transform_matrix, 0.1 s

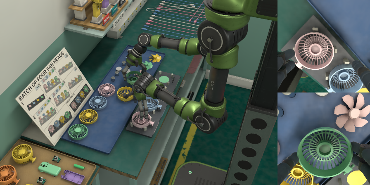R 558 -206 69, 0 0 -100, -71 -71 0, 87, tips 0 -51 145, 12 53 147, -12 53 146. L 428 44 97, 0 0 -100, 66 -75 0, 102, tips 0 60 145, 12 -59 147, -12 -59 147. Base. Camera -18 1197 1348, 27 -68 -68, -93 -37 0
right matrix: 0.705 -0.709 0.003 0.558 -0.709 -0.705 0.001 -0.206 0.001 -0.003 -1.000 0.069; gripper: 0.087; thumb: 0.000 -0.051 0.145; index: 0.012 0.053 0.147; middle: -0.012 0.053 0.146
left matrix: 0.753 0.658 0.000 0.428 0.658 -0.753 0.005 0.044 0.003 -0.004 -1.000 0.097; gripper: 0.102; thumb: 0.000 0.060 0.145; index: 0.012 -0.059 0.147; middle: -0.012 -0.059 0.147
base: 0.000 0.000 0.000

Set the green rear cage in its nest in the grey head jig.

right matrix: 0.705 -0.709 0.000 0.513 -0.709 -0.705 0.001 -0.237 -0.001 -0.001 -1.000 0.094; gripper: 0.072; thumb: 0.000 -0.039 0.145; index: 0.012 0.044 0.147; middle: -0.012 0.041 0.147
left matrix: 0.876 0.482 -0.001 0.480 0.482 -0.876 0.004 -0.011 0.001 -0.004 -1.000 0.104; gripper: 0.103; thumb: 0.000 0.061 0.145; index: 0.012 -0.059 0.146; middle: -0.012 -0.060 0.146
